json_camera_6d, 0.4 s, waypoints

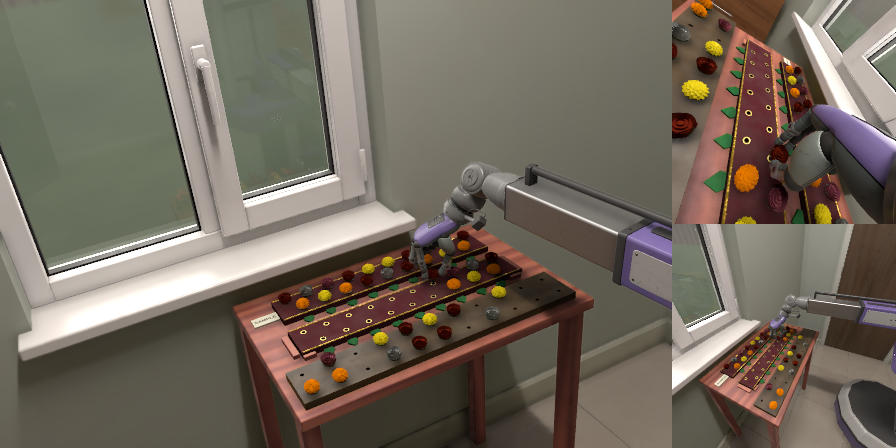R 210 102 1407, 12 88 46, -99 7 14, 21, tips 16 29 122, 24 64 123, 6 65 123, -8 28 64, -17 31 56. Camera 804, -12 -88 -46
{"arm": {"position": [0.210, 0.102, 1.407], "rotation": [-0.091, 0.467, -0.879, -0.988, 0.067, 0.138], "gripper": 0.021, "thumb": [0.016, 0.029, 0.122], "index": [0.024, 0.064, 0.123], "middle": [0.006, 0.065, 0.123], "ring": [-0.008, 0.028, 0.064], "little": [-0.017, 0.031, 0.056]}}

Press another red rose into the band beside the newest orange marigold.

{"arm": {"position": [0.212, 0.108, 1.410], "rotation": [-0.091, 0.467, -0.879, -0.988, 0.067, 0.138], "gripper": 0.005, "thumb": [0.018, 0.048, 0.115], "index": [0.022, 0.053, 0.121], "middle": [0.006, 0.055, 0.119], "ring": [-0.008, 0.028, 0.063], "little": [-0.016, 0.031, 0.057]}}
